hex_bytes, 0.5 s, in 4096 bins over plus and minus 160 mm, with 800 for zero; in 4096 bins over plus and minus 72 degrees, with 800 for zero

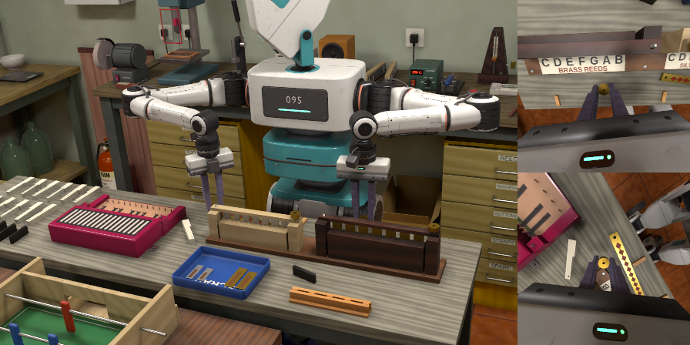R -193 848 1666, 0 100 0, 94 0 35, 25. L 214 822 1489, 0 100 -1, -95 0 32, 25. Base. Camera 906, -3 41 91, 100 8 0

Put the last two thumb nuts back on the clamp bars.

7298BF55B8078011FEFF88E9B173D57FE8042B6FDA800800800
